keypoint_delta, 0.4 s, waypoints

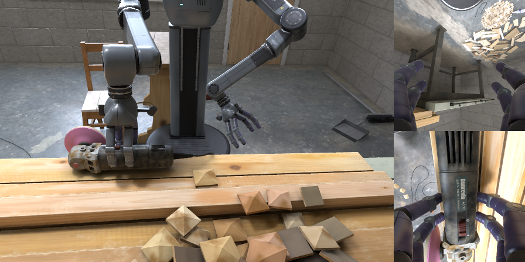R -186 510 598, -2 99 -16, 8 -16 -98, 58, tips 22 -39 175, 22 39 175, -22 40 175, -22 -39 176. L 269 742 1044, 61 67 -42, 57 0 82, 140, tips 23 80 176, 22 -80 176, -22 -79 176, -22 80 176. Camera 1420, 2 57 82, 100 -4 0

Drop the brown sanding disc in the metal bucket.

R500502500501500493499501506t500499500i500501500m500501500r500499500 L500500501497499495503499503t500500500i500500500m500500500r500500500
